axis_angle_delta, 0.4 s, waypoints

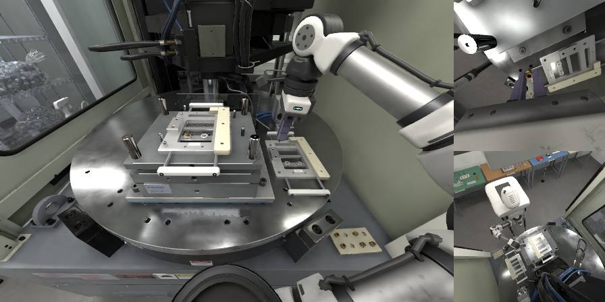R 619 -158 445, 5 4 -100, 98 -20 4, 14. Base. Head 0 40. Camera 255 0 686, 77 0 -64, 0 -100 0

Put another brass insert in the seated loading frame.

position: 2.9 14.0 1.8; rotation: -0.55 0.67 0.50 1.5; gripper: 0.0
base: 0.0 0.0 0.0
